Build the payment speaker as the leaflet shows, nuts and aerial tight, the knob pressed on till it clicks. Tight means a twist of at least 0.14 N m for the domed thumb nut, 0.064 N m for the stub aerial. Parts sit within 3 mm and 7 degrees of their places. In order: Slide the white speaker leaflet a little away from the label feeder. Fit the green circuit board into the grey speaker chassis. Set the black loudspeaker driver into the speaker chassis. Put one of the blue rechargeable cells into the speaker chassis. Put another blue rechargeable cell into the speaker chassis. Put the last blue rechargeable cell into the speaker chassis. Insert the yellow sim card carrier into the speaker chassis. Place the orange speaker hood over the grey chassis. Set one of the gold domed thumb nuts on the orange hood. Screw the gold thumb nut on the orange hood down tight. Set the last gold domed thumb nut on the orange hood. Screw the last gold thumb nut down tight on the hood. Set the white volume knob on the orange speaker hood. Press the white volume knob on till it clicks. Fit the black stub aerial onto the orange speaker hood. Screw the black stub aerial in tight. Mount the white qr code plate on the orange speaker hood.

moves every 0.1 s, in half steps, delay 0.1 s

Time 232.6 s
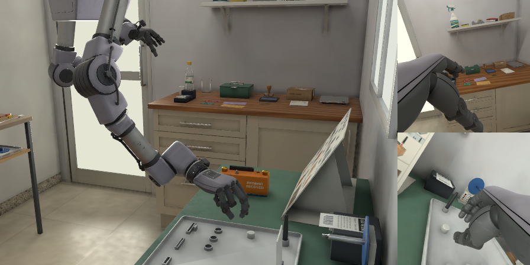C515 R524620492540588475568453444029t515525624i522569626m505569626r489540566l473537559e437532495 L451525711558577527487541410096t515513623i526394624m505393625r484394622l460398603e368544633

hold
R522508494510506523500
R542518487522510548500
R555522486531504553500
R546528488537496547500
R529530493527494530500
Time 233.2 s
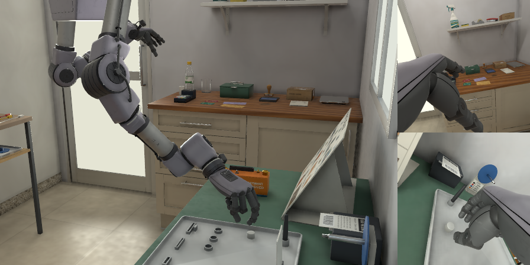C515 R531625490509599491576487436029t515525624i522569626m505569626r489540566l473537559e448530490 L452525711558577527487541410096t515513623i526394624m505393625r484394622l460398603e368544633

R514530498514496512500t500502500i500497500m500498500
R500532500t500505500i499494500m500495500
R497530500i499494500m500494500
R500518500t500504500i499494500m500494500
Rt500504500i499493500m500494500
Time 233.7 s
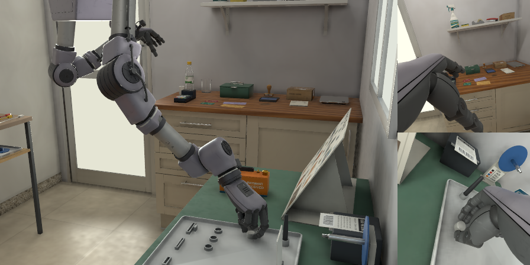C515 R533633490500600501578500438019t515529624i522563626m505563626r489540566l473537559e452533494 L451525711558577527487541410096t515513623i526394624m505393625r484394622l460398603e368544633

Rt500504500i499494500m500494500
R497502500t500499500m500499499
Rt501506498i500496498m500497498
R497502500t501512496i500495497m500496497r500500497l500500498
R499498501t501515496i500495498m500495498
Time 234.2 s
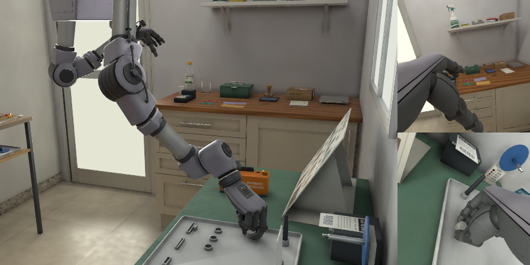C515 R534633490500600500578500438015t515530624i521559626m505560625r489540566l473537559e452533494 L451525711558577527487541410096t515513623i526394624m505393625r484394622l460398603e368544633

R500474506499500499500t501512497i500494498r500500497l500500497
R499450517496498493500r500500497
R495444551489492475500i499492498m500494498l500500498
R490448587479486459500t501513496i499492497m500493497r500500497l500500498
R487454611481482455500r500501497l500500498
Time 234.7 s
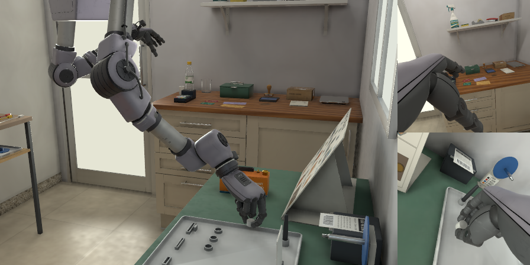C515 R533623497513599494580486441013t515531624i521559626m505560625r489540561l473538555e443532493 L452525711558577527487541410096t515513623i526394624m505393625r484394622l460398603e368544633

R491458616487480458500l500501498
R493460614493480468500t502513496r500501498l500501498
R492462620498480477500
R495466617502480485500r500501498l500501498
R497472616502480493500
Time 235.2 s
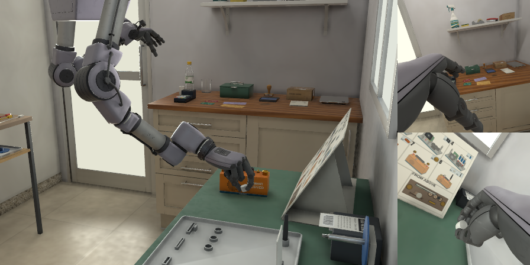C515 R531611528543590491580457457013t515531624i521559625m505559625r488542557l473538553e432537507 L451525711558577527487541410096t515513623i526394624m505393625r484394622l460398603e368544633

R498476620503480506500
R499478622499478517500
R502480619496480528500
R503488608494482535500
R502506574494488527500
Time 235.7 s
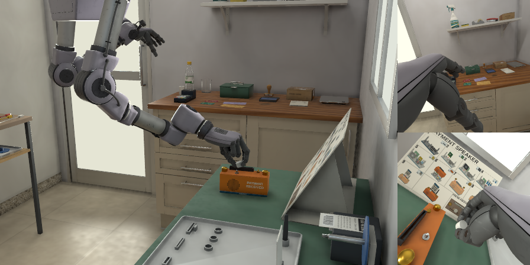C515 R530605559531595496591469473013t515531624i521559625m505559625r488542556l472539551e428542530 L451525711558577527487541410096t515513623i526394624m505393625r484394622l460398603e368544633

R501524534496494514500
R500522508
R500508503500498503500
hold
R499500499500500500500
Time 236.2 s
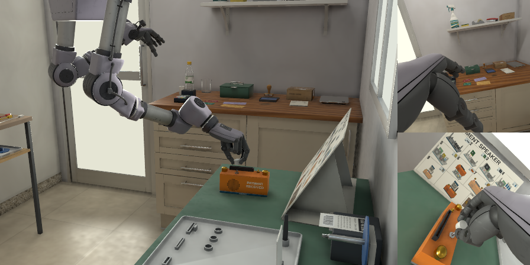C515 R530609567521598495595478478013t515531624i521559625m505559625r488542556l472539551e430543535 L451525711558577527487541410096t515513623i526394624m505393625r484394622l460398603e368544633

hold
hold
hold
R500504500
R500510500
R500512500
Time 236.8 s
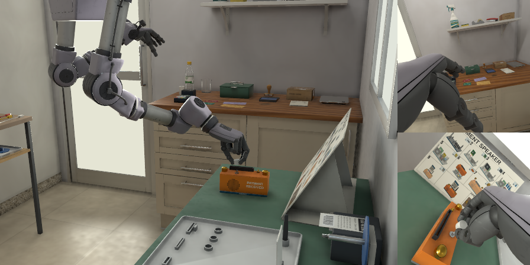C515 R530610567521598495595478478013t515531624i521559625m505559625r488542556l472539551e430543534 L451525711558577527487541410096t515513623i526394624m505393625r484394622l460398603e368544633

R499510499
R499510499
R499512499
R500512500
R500510500
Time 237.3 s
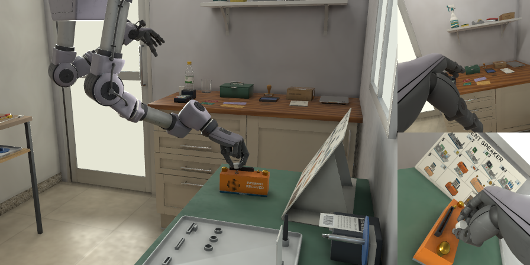C515 R530613566522598495595478478013t515531624i521559625m505559625r488542556l472539551e431543534 L451525711558577527487541410096t515513623i526394624m505393625r484394622l460398603e368544633

R500510500
R501510499
R503506500
R504504499501500504500
R507502496502500514500
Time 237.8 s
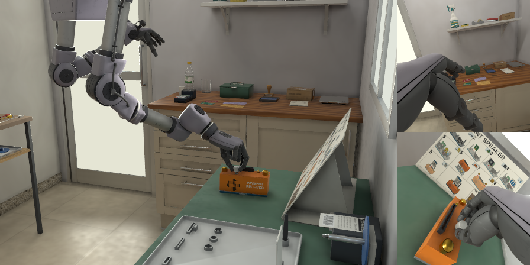C515 R530615566521598495595478478013t515531624i521558625m505559625r488542556l472539551e433544534 L451525711558577527487541410096t515513623i526394624m505393625r484394622l460398603e368544633

R509500498504500523500
R509500498507500526500
R507502499506500524500t500514496i500494498m500495498r500501500l500501499
R506504500503500516500
R503506500
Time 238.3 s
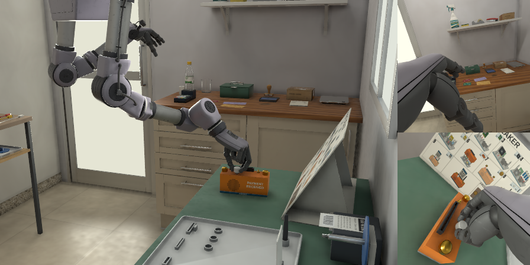C515 R531616566501600500597499477013t515531624i521558625m505559625r488543556l472540551e438545535 L451525711558577527487541410096t515513623i526394624m505393625r484394622l460398603e368544633

hold
R501502499
hold
hold
Rt503519494i499492498m500493497l500500501
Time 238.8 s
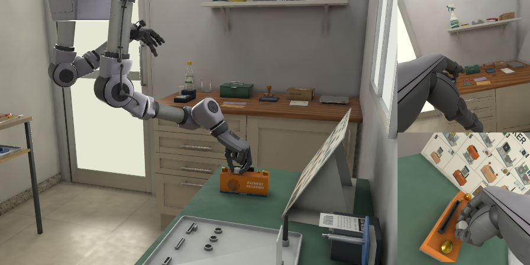C515 R531617566500600500597500477013t514531624i521558625m505559625r488543556l472540550e438545535 L451525711558577527487541410096t515513623i526394624m505393625r484394622l460398603e368544633

R500500500t503521493i499491497m500492496r500499501
Rt501507498i500497499m500497499r500500501
Rt500499500i500501500m500501500r500501500l500500499
Rr500501499
Rt500499500i500501500m500501500
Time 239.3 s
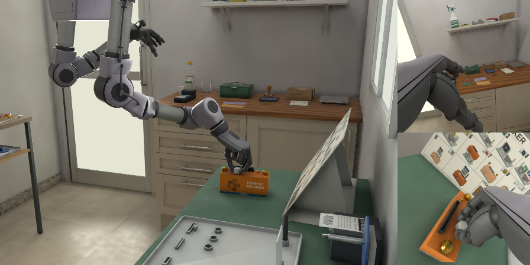C515 R531617566500600500597500477016t514529624i522559625m505560625r488544556l472540550e438545535 L451525711558577527487541410096t515513623i526394624m505393625r484394622l460398603e368544633

Ri500501500m500501500
Rt500498500i500503500m500503500
Rt500498500i500503500m500503500
hold
Ri500503500m500503500r500498504l500499504
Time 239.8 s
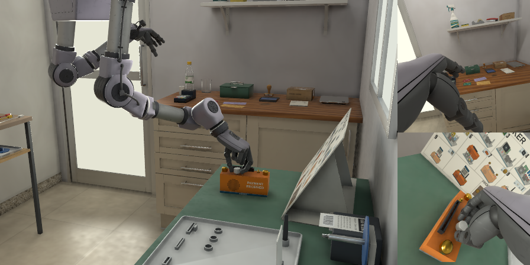C515 R531617566500600500597500477021t514527624i522562625m505563625r488544556l472540550e438545535 L451525711558577527487541410096t515513623i526394624m505393625r484394622l460398603e368544633

R500498500t500501500i500503500m500502500r500499505
R500482500t501501500r500499505l500499504
R500468500t501502500i500498500m500499500r500498507l500498506
R496476498t501505500i500496500m500496500
R493492495m500496500l500499504
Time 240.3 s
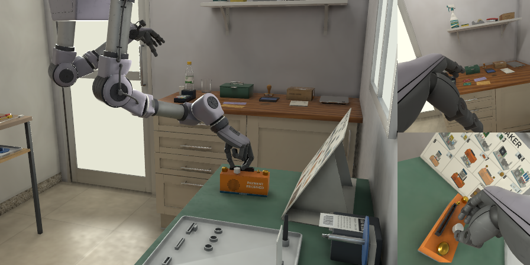C515 R531612566501600500597500477019t515529624i522563625m505564625r489540565l473537558e436544535 L452525711558577527487541410096t515513623i526394624m505393625r484394622l460398603e368544633

Rt500502500i500499500m500499500
R499500499t501510497i500494498m500496498r500500499l500500499
Rt499500500i500499500m500499500r500500501l500501500
Rt500502501i500496501m500496501r500500501
Ri500498501r500500501l500500501
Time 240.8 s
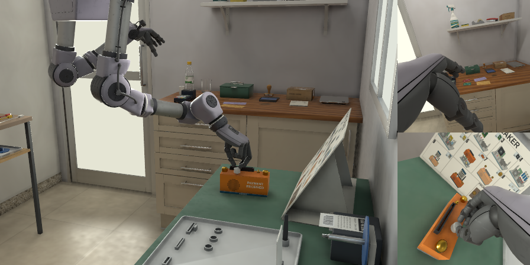C515 R530612566500600500597500477010t515534624i522559625m505560625r489540566l473538559e436544534 L451525711558577527487541410096t515513623i526394624m505393625r484394622l460398603e368544633

Rt500503500i500495500m500496500
Rt500505500i499494500m500494500
Rt500505500i499494500
Rt500504500m500495500
Rt500505500i500498499
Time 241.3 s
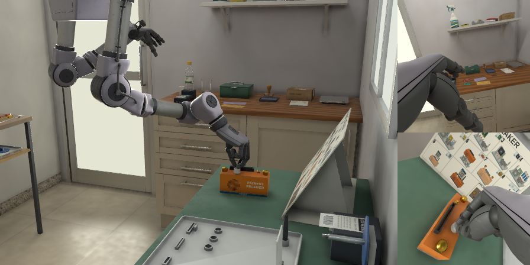C515 R530612566500600500597500477000t515539625i521552626m505552626r489540566l473538560e436544534 L451525711558577527487541410096t515513623i526394624m505393625r484394622l460398603e368544633

Rt502517494i499490496m500491496r500500498l500500499
Rt504533483i499482491m500484490r500500497l500500497
Rt503524489i499486494m500489494r500500497
Rt502515493i499490496m500494497r500500497l500500497
Rt501506497i500494498m500498499r500500497l500500498
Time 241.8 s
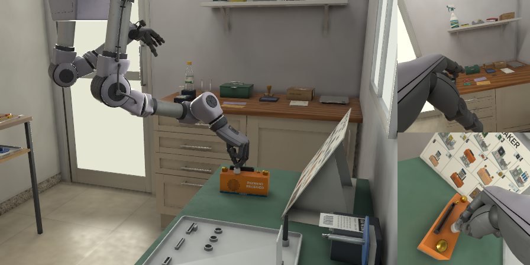C515 R530612566500600500597500477000t515544623i521552626m505548624r489540563l473538557e436544534 L451525711558577527487541410096t515513623i526394624m505393625r484394622l460398603e368544633

Rt500499499i500499499m500502500r500500497l500500498
Ri500498499r500500497l500500498
Rr500501498l500501498
Rl500501499
R500506500m500500501r500501500l500501500
R500512500r500500501
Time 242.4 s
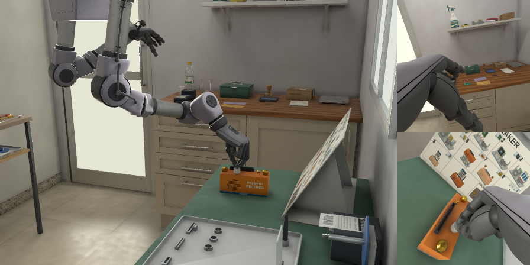C515 R530612566500600500597500477000t515542623i521552626m505550624r488541559l473539554e436544534 L451525711558577527487541410096t515513623i526394624m505393625r484394622l460398603e368544633

R497514500l500500501
R493516498t501511496i500494498m500496498r500500501
R490522498t504531485i499485493m500487492
R490526498t508545469i498475486m500479485r500501499l500500499
R489526497t509545467i498474484m500479484r500501498l500501498
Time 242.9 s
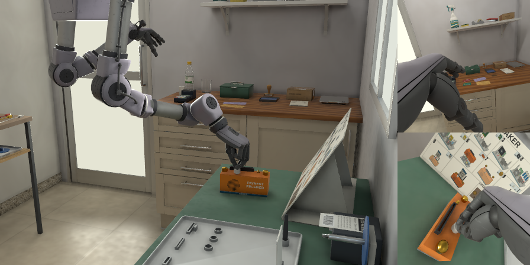C515 R531613566502600500597498477000t514544623i521549625m505547623r488541560l473539555e436544534 L452525711558577527487541410096t515513623i526394624m505393625r484394622l460398603e368544633

Ri498475485m500480485r500501497
Rt510543469i498475485l500501498
Rt510542469r500501498
hold
R486524499t510542469
R489518499l500500499
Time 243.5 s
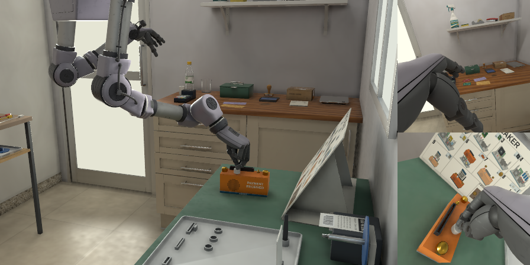C515 R531613566502600501597498477000t513547622i521549624m505546623r488543556l472540552e436544534 L452525711558577527487541410096t515513623i526394624m505393625r484394622l460398603e368544633

R489512499
R492504500t508537475i498479488m500483488r500501498l500501498
R496494498t507532479i498481490m500486491
R498476486499504496500t504521487i499489494m500494495r500499501l500499501
R502460463497510484500t501498498i500505500m500509501r500499505l501497505
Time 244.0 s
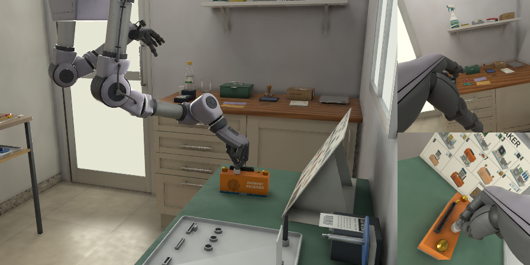C515 R530611565502600500597498476000t514547621i521551625m505547623r488544555l472540550e435544533 L451525711558577527487541410096t515513623i526394624m505393625r484394622l460398603e368544633

R503462425495520467500t499481501i502516502m500519503r500498508l501498509
R504470391493528453500t499478502i501516502m500519504l500499507
R504478376491528454500t499483503i501511501m500512503r500499505l500500505
R509482376488526463500i500503499m500504500r500498504
R514486378486526475500t501499501m500500499
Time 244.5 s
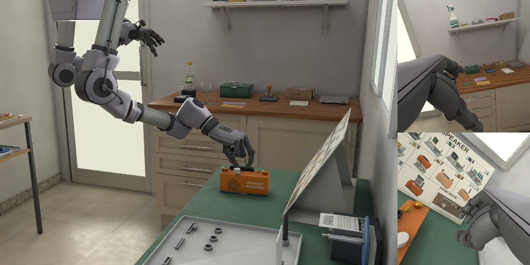C515 R533602536535593488583463457026t513526623i522568626m505567627r489541564l473538559e431539512 L451525711558577526487541410096t515513623i526394624m505393625r484394622l460398603e368544633

R512492376487524485500i500499499
R514496372490520492500i500499500m500499500
R514502372493516495500t500501501
R514506372497514497500
R513510380502510496500t500501500
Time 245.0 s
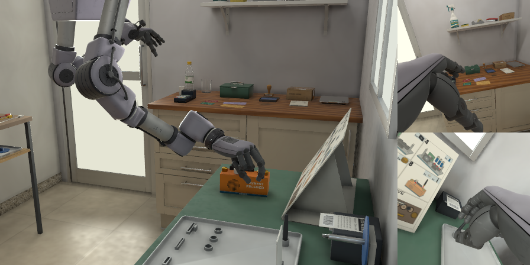C515 R537602502540589476571454447025t514527624i522567626m505566626r489540566l473538560e440530492 L451525711558577526487541410096t515513623i526394624m505393625r484394622l460398603e368544633

R511510399503506497500t501501500i500499499m500499499
R507506430501504499500
R502504466
hold
R500500500500500500500
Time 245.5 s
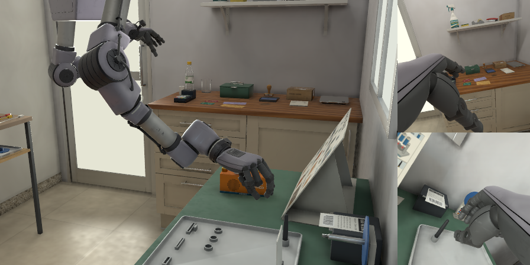C515 R539603485540588476568454443023t515528624i522565625m505565625r489540566l473538560e444524483 L451525711558577527487541410096t515513623i526394624m505393625r484394622l460398603e368544633

hold
R504502499503500503500
R523506493510502518500
R546510483518502532500
R559514479523500538500
R556520479525500540500
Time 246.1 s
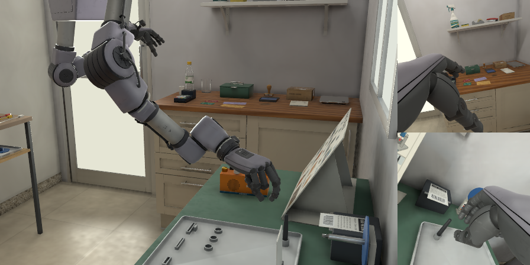C515 R545605483525595485574470439023t515528624i522565625m505565625r489540566l473538560e454521479 L452525711558577527487541410096t515513623i526394624m505393625r484394622l460398603e368544633

R549528483523500538500
R542534487518500529500
R523544493510500518500
R506550497
R497554500
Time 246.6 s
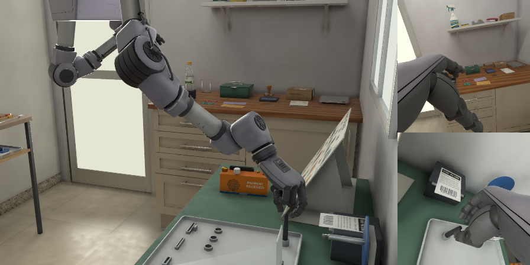C515 R555615480500600500578500437023t515528624i522565625m505565625r489540566l473538560e466524485 L452525711558577527487541410096t515513623i526394624m505393625r484394622l460398603e368544633

R499554501t500501500m500499500
R499550501t500504500i500496500m500495500
R499544501t500504500
R500526500t500504500i500496500m500495500
R500508500t500504500i500496500m500495500
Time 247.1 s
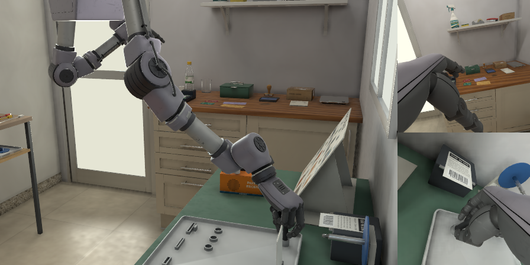C515 R554628480500600500578500437015t515531624i522562625m505561625r489540566l473538560e469532496 L451525711558577527487541410096t515513623i526394624m505393625r484394622l460398603e368544633

Rt500504500i500496500m500495500
Rt500504500i500496500m500495500
Rt500499500i500496500m500500499
Ri500496500m500500499
Ri500496500
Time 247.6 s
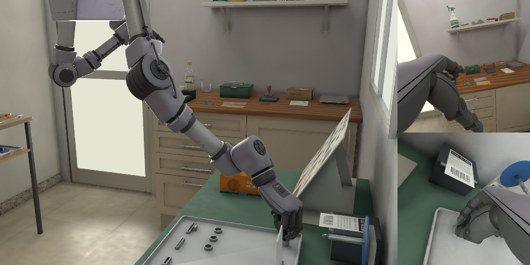C515 R554628480500600500578500437009t515533625i521556625m505557625r489540566l473538560e469532496 L451525711558577527487541410096t515513623i526394624m505393625r484394622l460398603e368544633

Ri500495500
Rt500505499i500499499m500498499
Rt500510497i500497498m500496498r500501498l500500498
Rm500497499r500500497
Rt501509498i500497499m500496499r500500497l500500497
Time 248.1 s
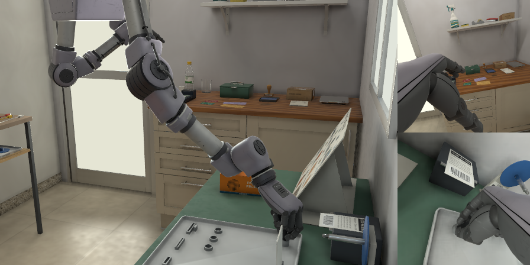C515 R554628480500600500578500437005t515535624i521553625m505557625r489540565l473538559e469532496 L451525711558577527487541410096t515513623i526394624m505393625r484394622l460398603e368544633

Rt501509498i500496499m500494498r500500497
Rt501509497i500495498m500493497r500500497l500500498
Rt501510497i500494498m500492497r500500497l500500498
R500496500t501511497r500500497l500500498
R501472501i500496499r500501497l500500498
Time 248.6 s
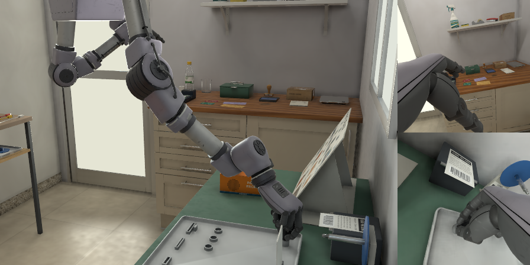C515 R554628480500600500578500437004t515536624i521552624m505557625r489540560l473538555e469532495 L451525711558577527487541410096t515513623i526394624m505393625r484394622l460398603e368544633

R501446507498496504500
R500440533495480518500t501512496m500492496r500501498l500501498
R499446565491462529500t501513495i500495497m500491495r500501499l500501498
R501458588489450539500t501515494i499494497r500501499
R501468594489444542500t501516494m500490495r500501499l500501499
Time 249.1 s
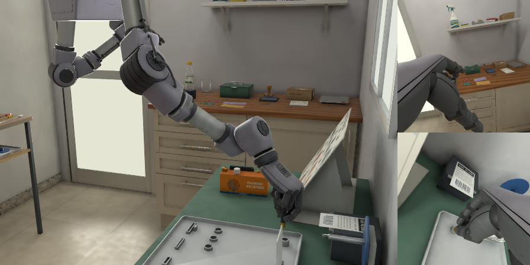C515 R553615489486599493588509453003t515536624i521552624m505557625r488542557l473539552e468526488 L451525711558577527487541410096t515513623i526394624m505393625r484394622l460398603e368544633

R501472596492438542500r500501499l500501499
R498474593495436539500
R497478589498436537500
R497480586502434536500
R496482582506434530500
